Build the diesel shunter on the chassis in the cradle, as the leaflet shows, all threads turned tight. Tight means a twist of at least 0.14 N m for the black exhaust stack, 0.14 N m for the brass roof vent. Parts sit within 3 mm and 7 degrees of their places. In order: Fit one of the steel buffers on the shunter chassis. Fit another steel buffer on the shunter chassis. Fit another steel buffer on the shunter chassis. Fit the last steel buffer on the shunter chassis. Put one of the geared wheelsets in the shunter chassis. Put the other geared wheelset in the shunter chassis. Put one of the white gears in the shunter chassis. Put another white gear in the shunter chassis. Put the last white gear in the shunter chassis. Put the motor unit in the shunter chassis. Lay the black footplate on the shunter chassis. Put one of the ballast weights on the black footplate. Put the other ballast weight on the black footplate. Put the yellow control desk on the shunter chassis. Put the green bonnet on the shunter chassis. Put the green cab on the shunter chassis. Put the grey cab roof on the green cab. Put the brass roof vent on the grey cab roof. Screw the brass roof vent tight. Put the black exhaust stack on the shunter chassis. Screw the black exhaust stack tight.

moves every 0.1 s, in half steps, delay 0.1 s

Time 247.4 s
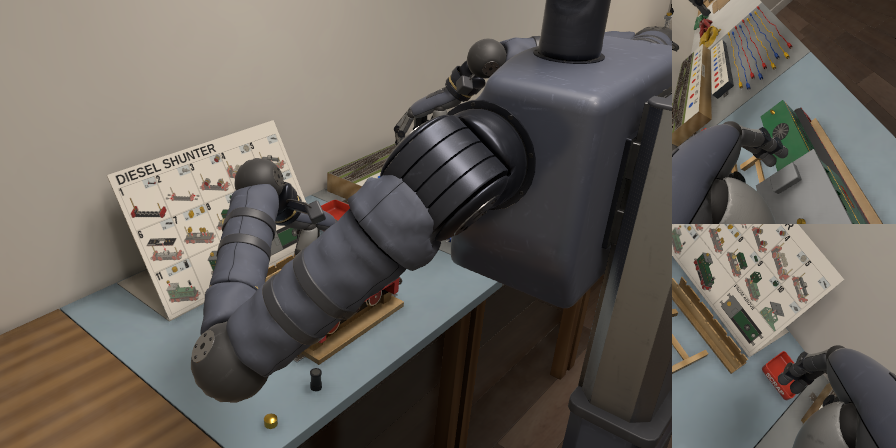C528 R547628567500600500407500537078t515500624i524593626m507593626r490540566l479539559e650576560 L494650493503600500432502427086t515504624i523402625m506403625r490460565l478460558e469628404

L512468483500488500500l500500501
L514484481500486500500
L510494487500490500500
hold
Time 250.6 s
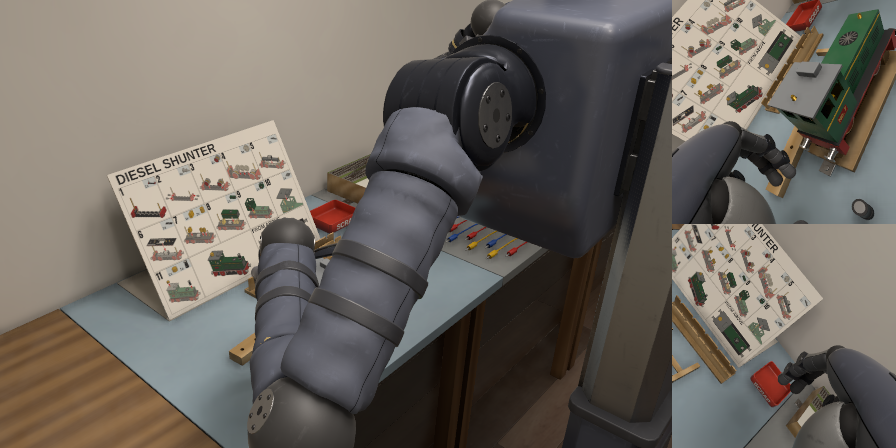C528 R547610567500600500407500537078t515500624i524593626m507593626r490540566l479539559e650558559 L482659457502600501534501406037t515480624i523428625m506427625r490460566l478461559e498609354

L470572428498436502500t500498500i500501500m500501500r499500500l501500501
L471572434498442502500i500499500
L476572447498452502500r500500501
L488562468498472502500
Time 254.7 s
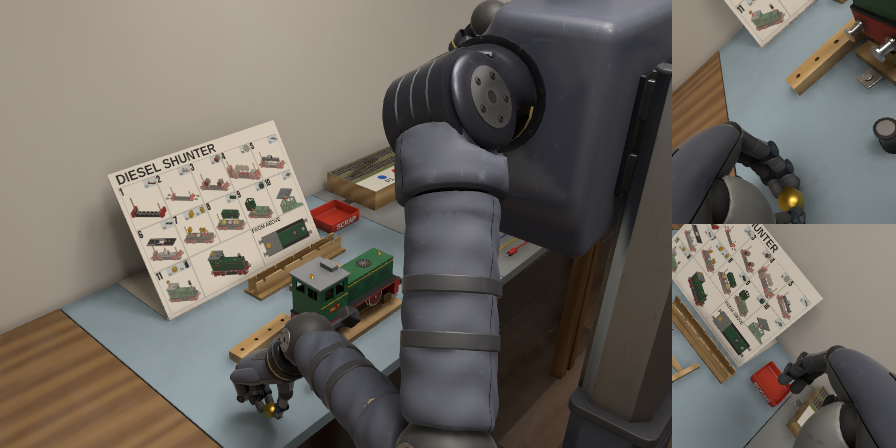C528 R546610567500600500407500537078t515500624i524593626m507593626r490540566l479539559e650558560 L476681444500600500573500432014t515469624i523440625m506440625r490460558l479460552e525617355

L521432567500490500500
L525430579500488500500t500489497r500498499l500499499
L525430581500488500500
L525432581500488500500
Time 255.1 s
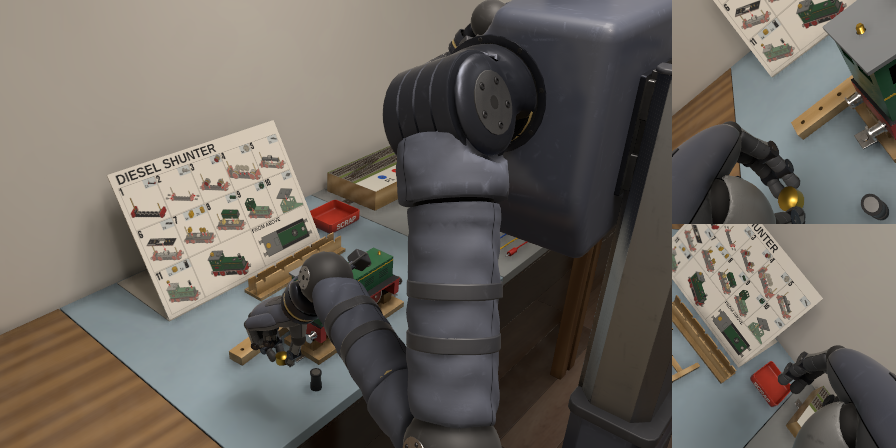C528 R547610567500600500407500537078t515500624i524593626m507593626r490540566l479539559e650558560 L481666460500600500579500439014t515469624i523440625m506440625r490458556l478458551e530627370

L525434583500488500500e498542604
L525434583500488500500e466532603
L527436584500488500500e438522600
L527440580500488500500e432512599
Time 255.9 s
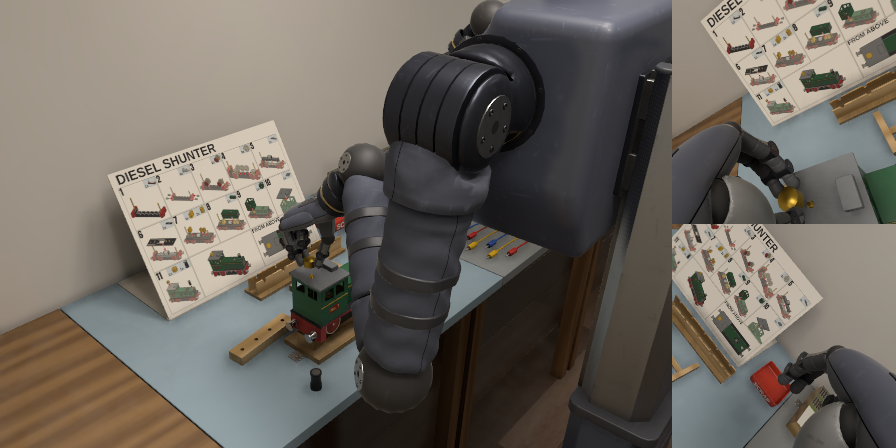C528 R547610567500600500407500537078t515500624i524593626m507593626r490540566l479539559e650558560 L490647489500600500587500451014t515469624i523440625m506440625r490457556l478458551e519635405

L500506500
L498502500
hold
hold
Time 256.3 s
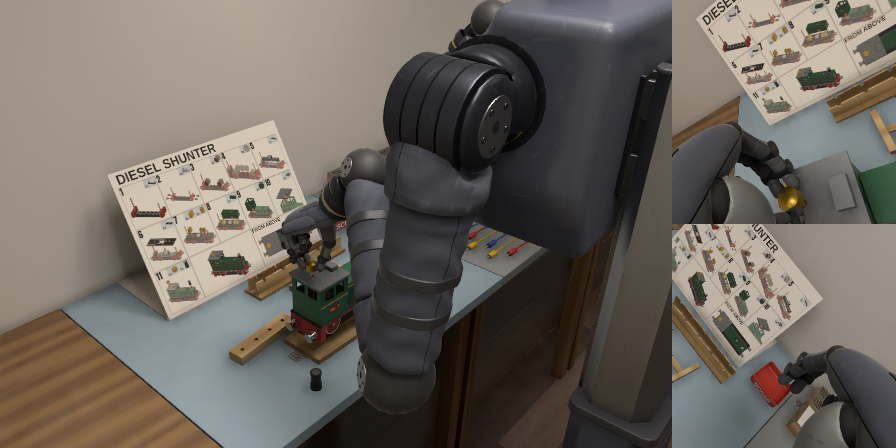C528 R546610567500600500407500537078t515500624i524593626m507593626r490540566l479539559e650558560 L490648489500600500587500451014t515469624i523440625m506440625r490457556l478458551e519635405

L502500500
L500504500
L500510500
L500512500
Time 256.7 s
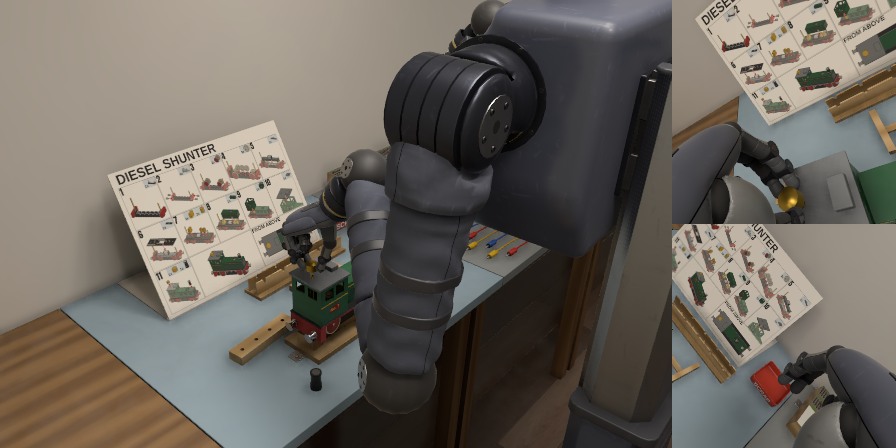C528 R547610567500600500407500537078t515500624i524593626m507593626r490540566l479539559e650558560 L491649490500600500587500451014t515469624i523440625m506440625r490457556l478458551e519635405

L500514500e493498491
L500514500e485498490
Le489498493
L500502500
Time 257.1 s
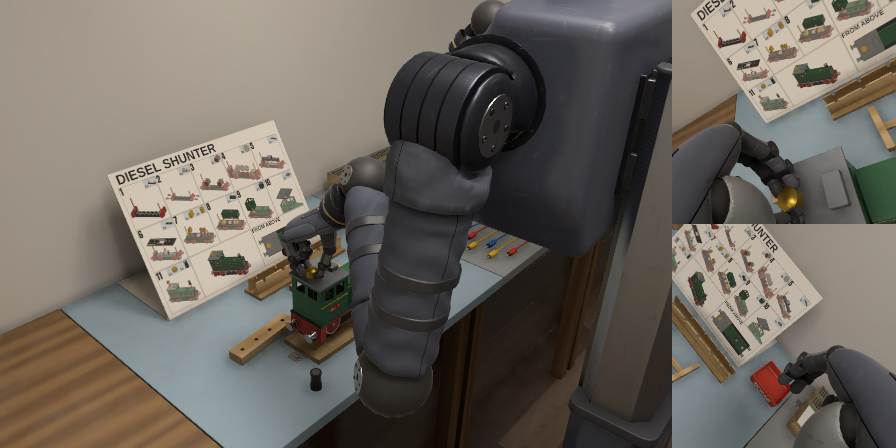C528 R547610567500600500407500537078t515500624i524593626m507593626r490540566l479539559e650558560 L491651490500600500587500451014t515469624i523440625m506440625r490457556l478458551e518635403

hold
hold
L500498500500518500500e468496482
L502498498500540500500t501488497m500506498
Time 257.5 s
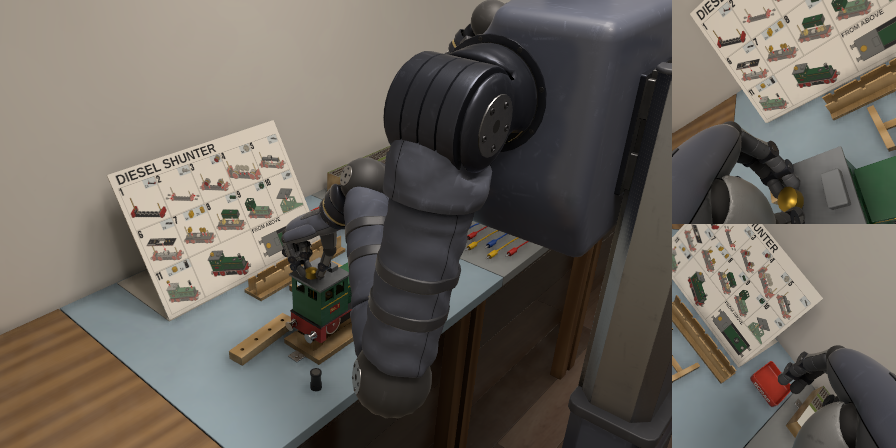C528 R547610567500600500407500537078t515500624i524593626m507593626r490540566l479539559e650558560 L491651490500600500585500447014t515469624i523440625m506440625r490457556l478458551e515635402

L500498498502562500500
L500496498502578498500i499506498e416468442
L498496498502584500500
L498496498502586500500
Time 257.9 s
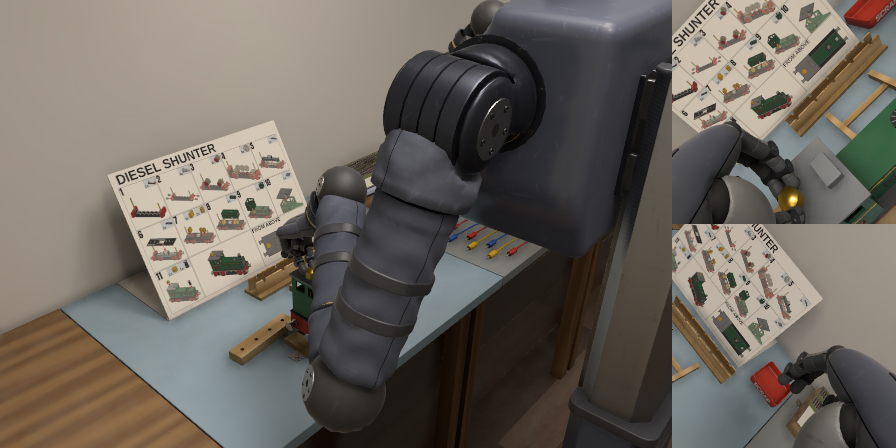C528 R546610567500600500407500537078t515500624i524593626m507593626r490540566l479539559e650558559 L491651489500600501544501410013t516468624i524440625m506440625r490457556l478458551e498628391

L496496500502586498500
L496496500502584498500
L498494500502582500500t499488496m500506497
L498496502502582500500
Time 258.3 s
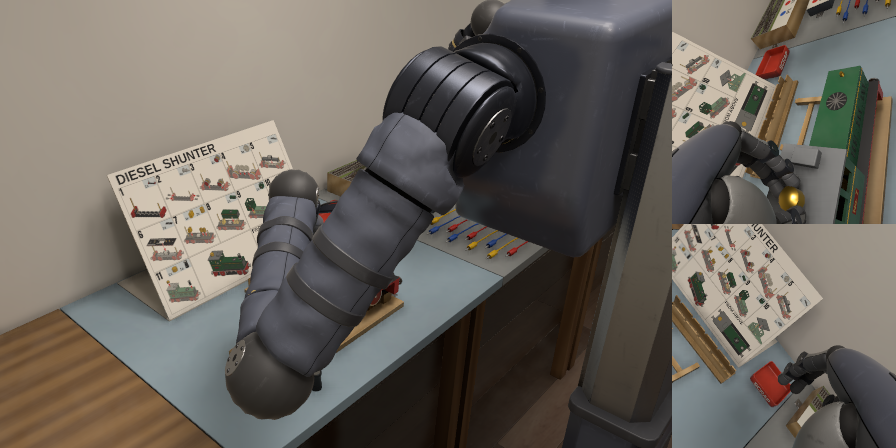C528 R547610567500600500407500537078t515500624i524593626m507593626r490540566l479539559e650558559 L491651489500600501482501402013t516468624i524440625m506440625r490457556l478458551e479616387

L500496502502584498500
L500494502502586498500e461474546
L500496502502588500500
L502496500502588500500t498489496
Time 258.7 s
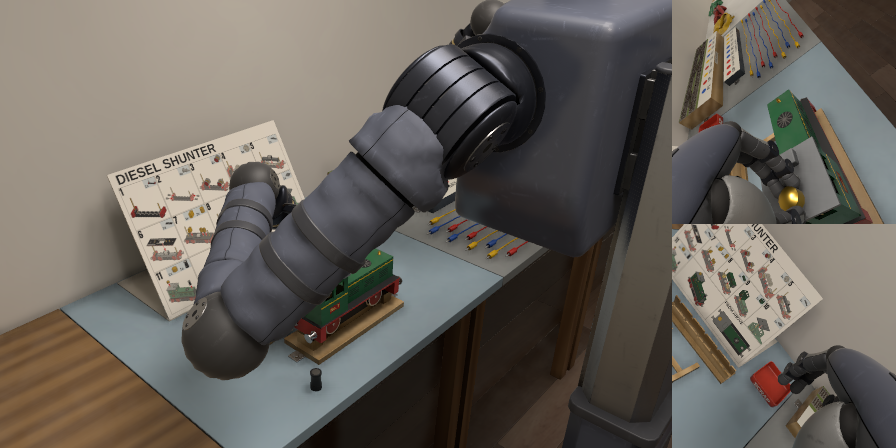C528 R546610567500600500407500537078t515500624i524593626m507593626r490540566l479539559e650558560 L491651489501600501426502433013t516468624i524440625m506440625r490457556l478458551e470610396

L500496500500588500500
L500496500498588500500
L500496500498586502500e480476584
L500498500500584502500
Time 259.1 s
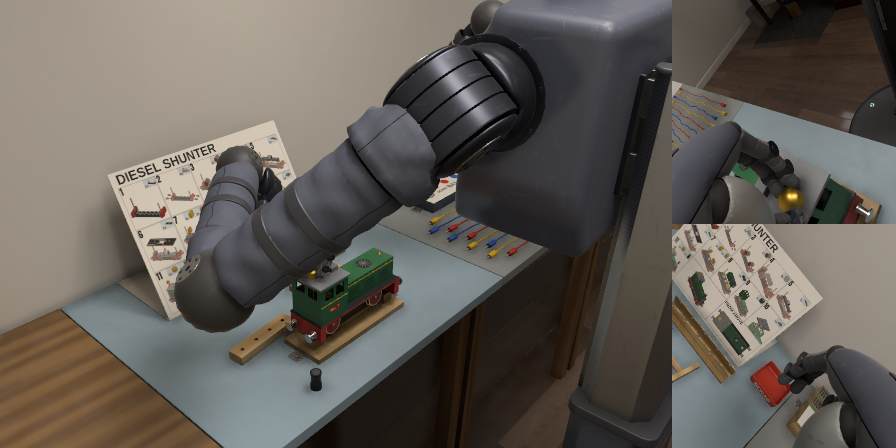C528 R546610567500600500407500537078t515500624i524593626m507593626r490540566l479539559e650558560 L491651489502600500400502493014t515469624i523440625m506440625r490457556l478458551e465606413

L500498500500570502500
L500500500500552502500
L500500500500528502500
hold
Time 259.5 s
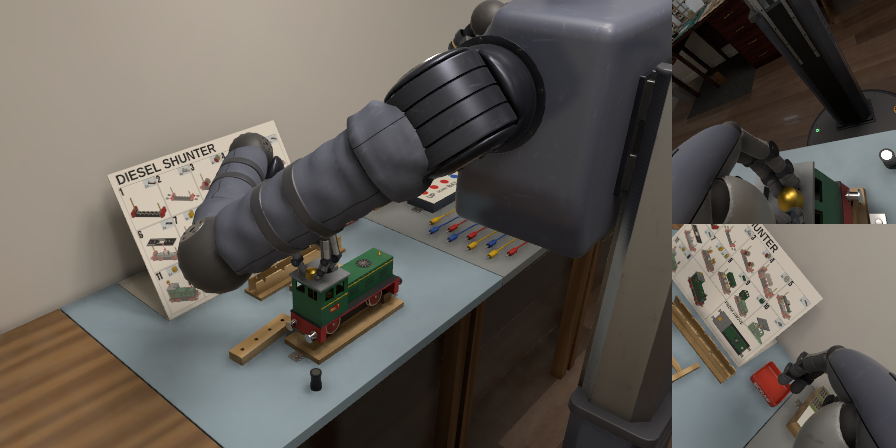C528 R547610567500600500407500537078t515500624i524593626m507593626r490540566l479539559e650558560 L491652489501600500405501532013t515469624i523441625m506440625r490457556l478458551e465603423

hold
L500500502500494500500t499491498i499504499m500505498
L498500502500486500500t500497500i500501500m500502500
L498494502500464500500t500501500i500499500m500499500
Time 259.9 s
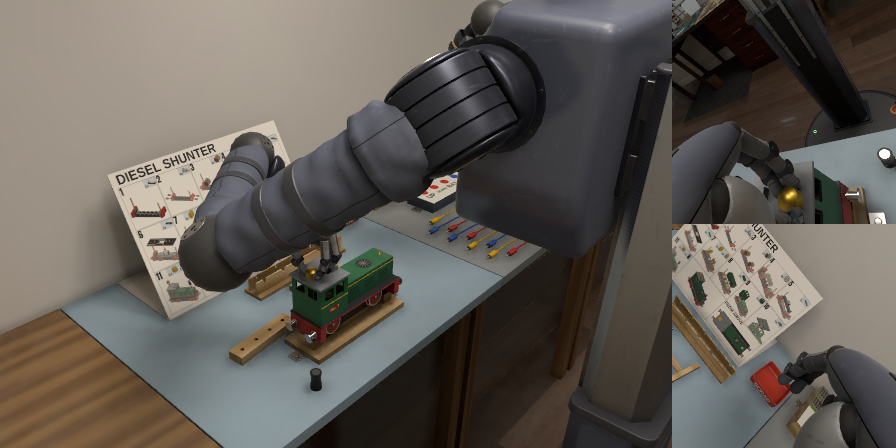C528 R547610567500600500407500537078t515500624i524593626m507593626r490540566l479539559e650558560 L490651489501600500404501528014t514469624i524440625m506440625r490457556l478458551e465604423

L500492500500442500500t500502500i500498500m500498500
L500492500500418498500t500503499i500497499m500497499
L500494500502400498500t500504500i500497500m500497500
L500496498502396498500t501503500i500495500m500494500r500500503l500502504
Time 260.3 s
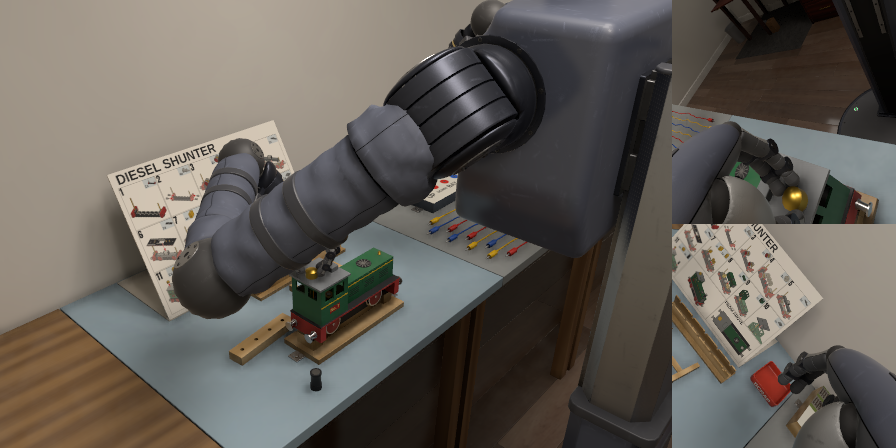C528 R547610567500600500407500537078t515500624i524593626m507593626r490540566l479539559e650558559 L490650490501600500405501469021t514472624i524436625m506436625r490457556l478458551e465607408

L502498498502400498500i500495500r500501504l500501503
L502500498502404498500t501501500i500497500r500502507l501502506
L502500500500410498500r500501504l500500503
L500500500500412498500r500499503l500500503
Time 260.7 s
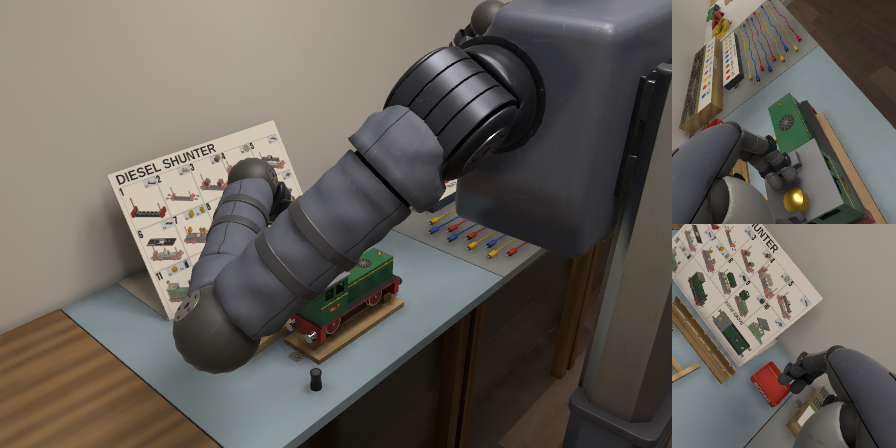C528 R547610567500600500407500537078t515500624i524593626m507593626r490540566l479539559e650558559 L490650489501600502450502414027t515474624i524432625m506432625r490459562l478460556e471610391

L498502500500414500500r500500502l500500502
L498502498498416500500r500500502
L498500496498414500500
L502500496498410500500r500501501l501500501
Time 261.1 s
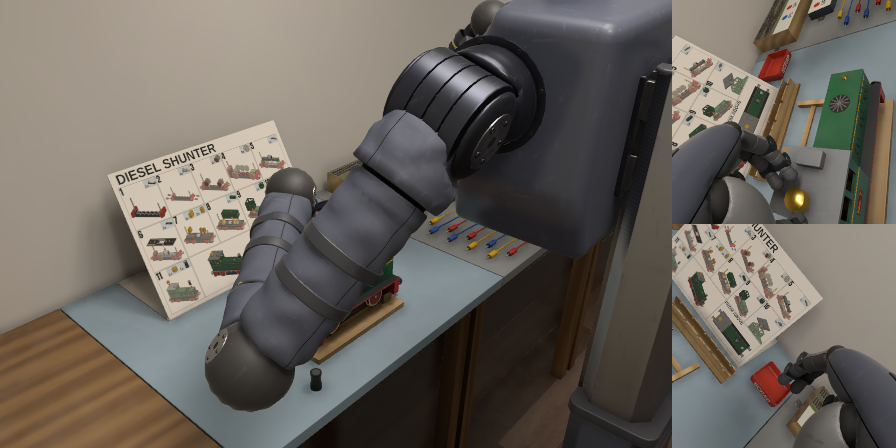C528 R546610567500600500407500537078t515500624i524593626m507593626r490540566l479539559e650558559 L490650489501600502513502401028t515474624i524432625m506432625r490459564l478460558e482618386

L504502496498408500500r500501501
L506502499498404500500
L508504501496402500500t500497500i500503500m500504500r500500501l500501501
L508506503496416500500t500496500i500504500m500505500
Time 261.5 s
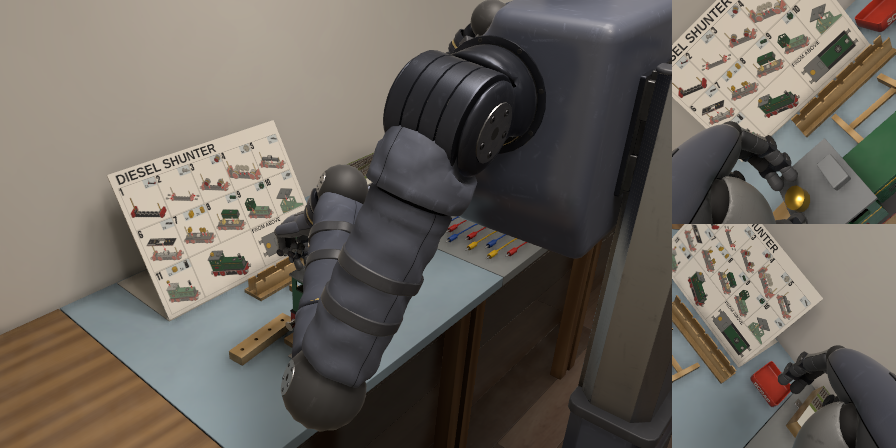C528 R547610567500600500407500537078t515500624i524593626m507593626r490540566l479539559e650558560 L490650489500600502575501434026t515474624i524432625m506432625r490460566l479461559e503631396

L504508504496434500500
L502508502496456500500t500497500i500504500m500505500
L500508500496474500500t500497500i500504500m500505500
L500506500i500504500m501500500
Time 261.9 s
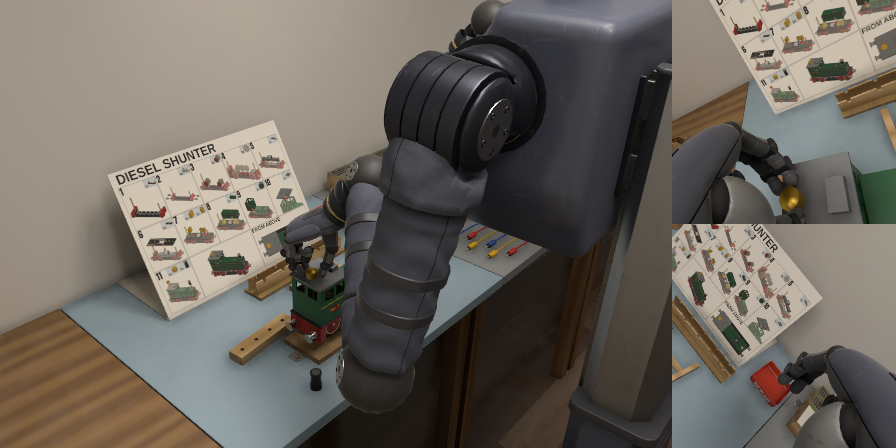C528 R547610567500600500407500537078t515500624i524593626m507593626r490540566l479539559e650558560 L491651489500600501594500466017t515470624i524437625m506438626r490460566l479461560e513635406

Lt500501500i500499500m500501500
L502500500500504500500t500496499i499501500m500503499r500500499l500500499
L502500500500512500500t501491498i499503499m500506498r500500497l501500497
L502500498500530500500t500492498m500505498
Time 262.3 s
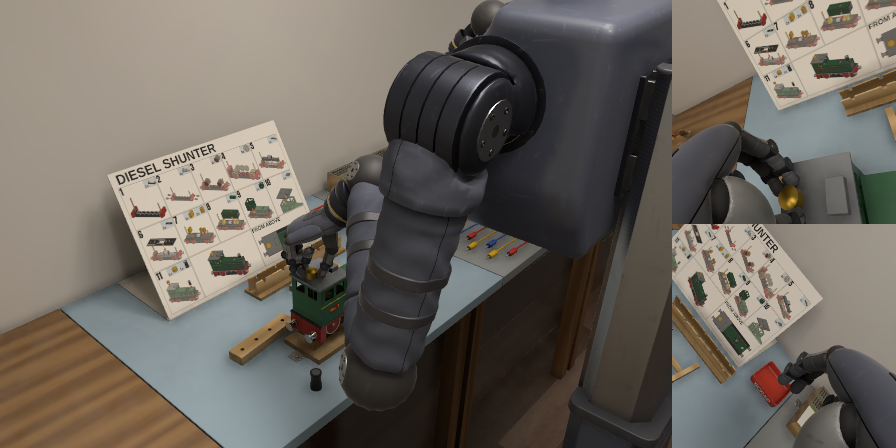C528 R547610567500600500407500537078t515500624i524593626m507593626r490540566l479539559e650558560 L491651489500600500593500463015t516469624i524438625m506439625r490460565l479461559e513635405

L502498498500550500500t500495499m500504498r500500497l501499497
L500496498502572500500t500495498r500500497l501499497e430474440
L500496498502590500500t500494498i499504499m500505498
L498496498502596500500t500493498r500500497l500500498
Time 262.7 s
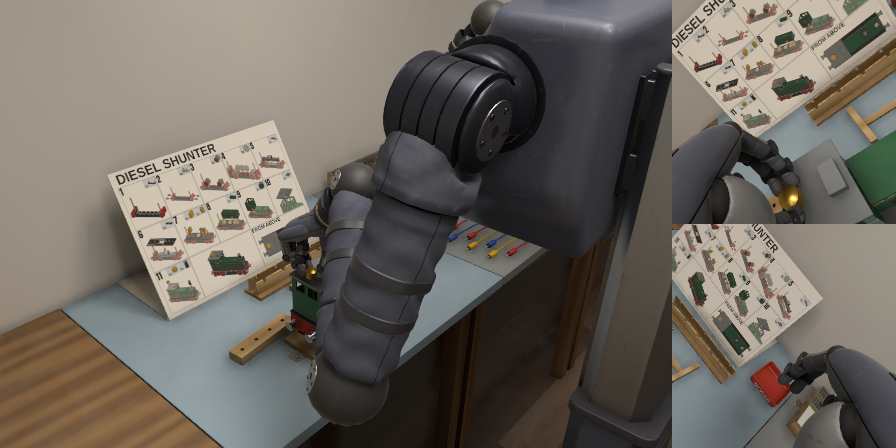C528 R546610567500600500407500537078t515500624i524593626m507593626r490540566l479539559e650558560 L491651489500600500562501422015t516468624i524438625m506438625r490460561l479460555e499629393

L496494498502594498500t500492498i499505499m500506498r500500497l500500498
L494494499502590498500t500491497i499506498l500500498
L494496501504588500500m500507497r500499497l500499498
L496496504504586500500t499491498
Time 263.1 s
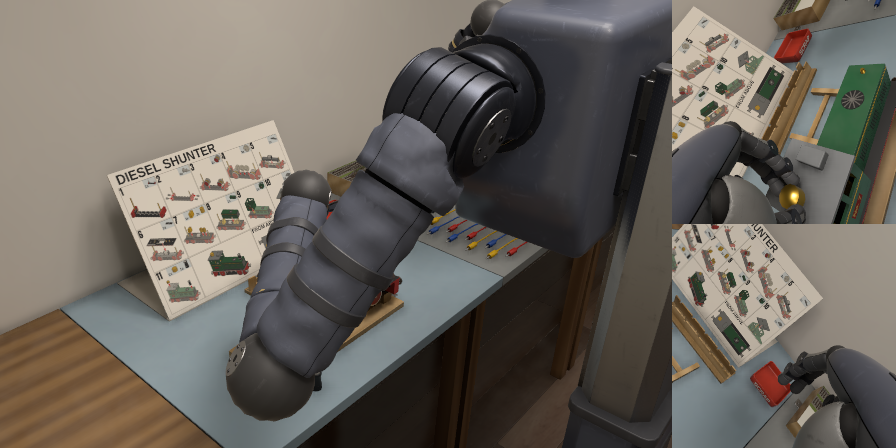C528 R547610567500600500407500537078t515500624i524593626m507593626r490540566l479539559e650558559 L490651489500600501497501400014t517468624i523438625m506439625r490460558l479460553e479616386

L498494504502584500500m500506497l500499499
L500494504502584500500t498491497r499499499l500499499
L500494504502588498500
L502494502502592498500
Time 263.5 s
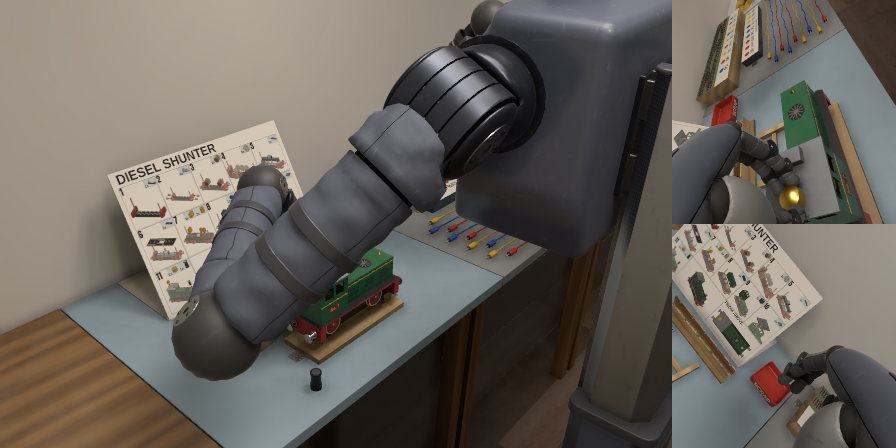C528 R546610567500600500407500537078t515500624i524593626m507593626r490540566l479539559e650558559 L490651489501600502437502422015t516468624i523438625m506439625r490458556l478459551e467607393

L502496502502596500500r500498499
L500496502500598500500
L500496502498600500500
L500496502498600502500
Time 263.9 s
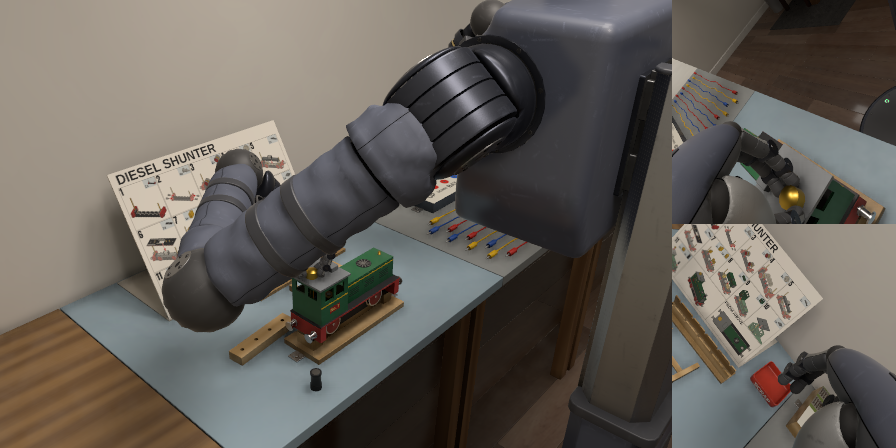C528 R546610567500600500407500537078t515500624i524593626m507593626r490540566l479539559e650558560 L490651489502600501401502485015t515468623i523438625m506439625r490457556l478459551e463604411

L500498502500598502500
L500500500500582502500
L500500500500560504500
L500500500500534504500e499484530
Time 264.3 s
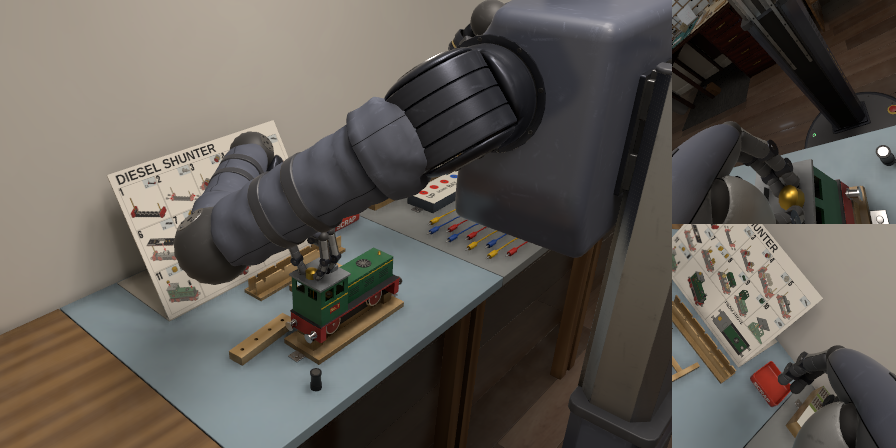C528 R547610567500600500407500537078t515500624i524593626m507593626r490540566l479539559e650558560 L490652489501600500410501544014t515468623i523439625m506439625r490457556l478459551e464601427

Lt499494499i500502500m500504499
hold
Li500503499
Lt499496499i500502499m500503499
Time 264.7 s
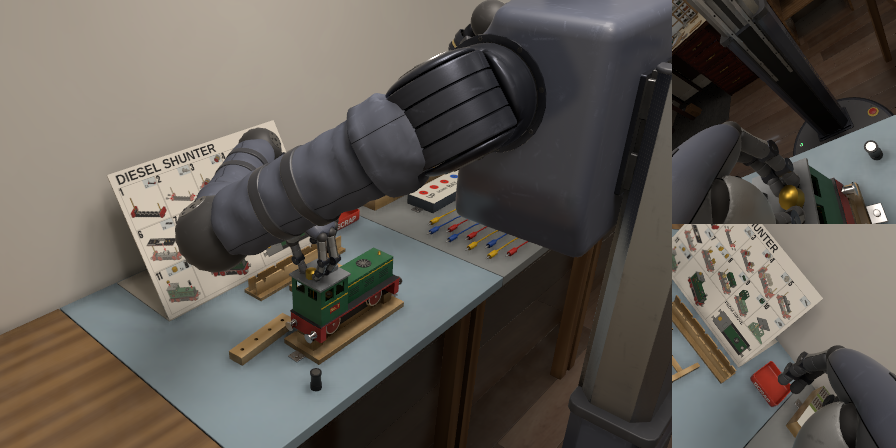C528 R547610567500600500407500537078t515500624i524593626m507593626r490540566l479539559e650558560 L490651490500600500413500549015t515468624i524438625m506439626r490457556l478459551e463599428

L500502500500494500500t500499499i500501499m500501499
L500502500500484500500t500501500i500499500m500499500
L498496500500464500500t500502500i500498500m500498500
L498490500500442500500t500503500i500496500m500497500
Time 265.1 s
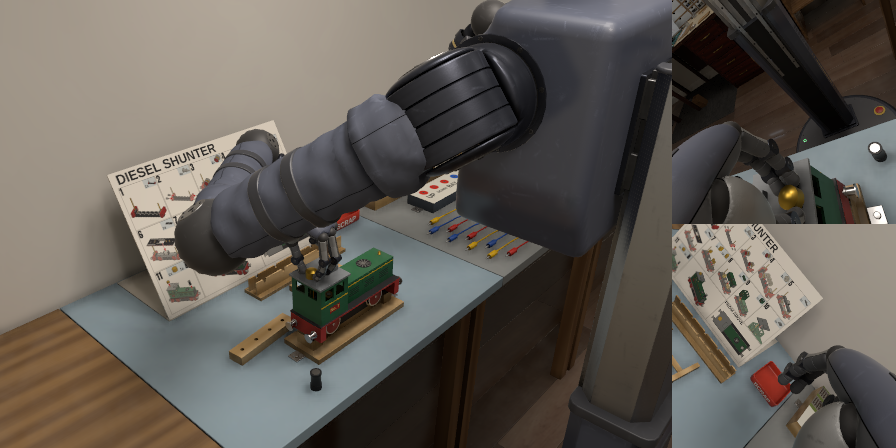C528 R547610567500600500407500537078t515500624i524593626m507593626r490540566l479539559e650558560 L490651490500600500407500536018t515470624i524437625m507437626r490457556l478459551e463600425

L498492498500418498500t500505500i499496500m500496500
L500496498500400496500t500503500
L502498498500394496500i500497500m500496500r500501502l500501501
L502496498500394498500t500501500r500504504l501503503
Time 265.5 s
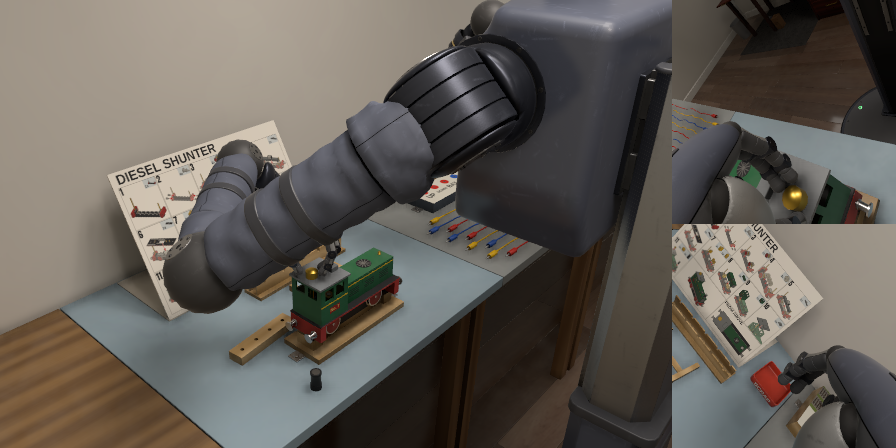C528 R546610567500600500407500537078t515500624i524593626m507593626r490540566l479539559e650558560 L490650490502600500406502466026t515474624i523433625m507433626r490457556l478459551e463604406

L502498498502400498500r500501505l500502505
L504500500502408498500r500501503l500501503
L502500502500412500500r500499504l500500502
L498500502500414500500r500500504l501500502
